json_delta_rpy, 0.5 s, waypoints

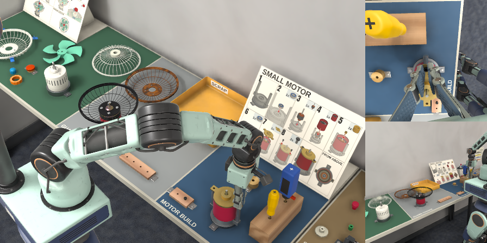R 442 -274 130, -1 0 -100, -94 -35 1, 9. Base. Camera -315 -905 1418, 46 55 -70, 76 -65 -1

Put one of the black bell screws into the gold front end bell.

{"arm": {"rotation": {"roll": -0.2, "pitch": 0.1, "yaw": 0.5}, "grip": 0.15}, "base": {"forward": 0.0, "left": -0.1, "turn_left": 0.0}}
